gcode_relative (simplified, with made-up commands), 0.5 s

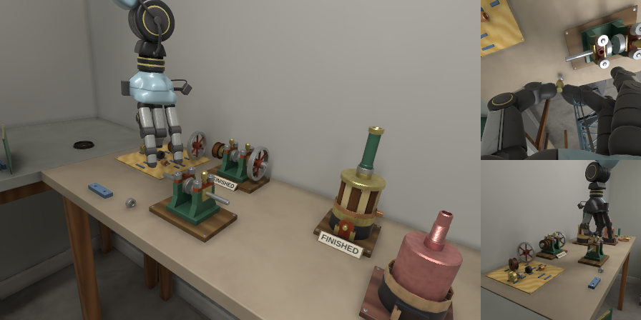R 579 -17 1025, -1 2 -100, -52 -85 -2, 8, tips 0 -19 158, 30 95 177, 0 13 160, -30 95 176. Base. Camera 68 -464 1253, 87 35 -36, 40 -91 9

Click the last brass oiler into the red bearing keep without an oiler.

G91 G1 X4.3 Y-87.1 Z-1.8 A0.7 B0.0 C5.4 S0.0
